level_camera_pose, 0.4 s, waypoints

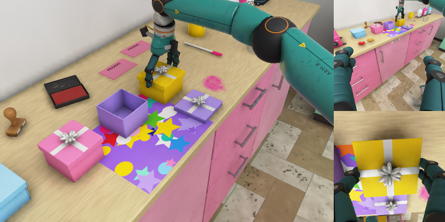R -19 512 786, -7 99 11, 59 -5 81, 102, tips 0 -60 146, 12 59 148, -12 59 147. L 74 361 -112, -24 26 93, 97 7 23, 126, tips 0 75 145, 12 -74 147, -12 -74 147. Camera 584, 0 65 76, 100 0 0
R495628447493599511559495581102t500500500i500500500m500500500 L518590222476526593597507523126t500500500i500500500m500500500

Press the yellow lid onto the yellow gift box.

R495628447493599511558495581109t500496500i500504500m500504500
